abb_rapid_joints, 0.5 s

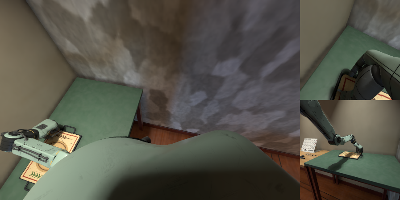R joints -34 33 61 -33 -87 96, 679 273 34, 11 15 -98, 52 -85 -7, 28, tips 19 24 149, 19 88 150, 8 54 76, -14 51 67. Torso joints 744. Base. Camera 84 -43 849, 41 -33 -85, -62 -78 0
MoveAbsJ [-34.0,32.8,61.4,-33.3,-86.8,96.1], vmax, fine, tool0;
g_MoveTo 28.0;
Set_thumb [19.2,23.6,148.7];
Set_index [19.4,87.6,150.4];
Set_middle [8.4,53.7,75.9];
Set_ring [-13.6,51.4,66.9];
Set_torso [743.9];
Set_base [0.0,0.0,0.0];

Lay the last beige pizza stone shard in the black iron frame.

MoveAbsJ [-34.1,32.1,66.3,-33.3,-89.9,92.5], vmax, fine, tool0;
g_MoveTo 36.3;
Set_thumb [19.8,16.5,148.7];
Set_index [19.4,95.0,150.3];
Set_middle [8.4,53.2,82.4];
Set_ring [-13.6,48.9,74.0];
Set_base [0.2,0.0,0.0];
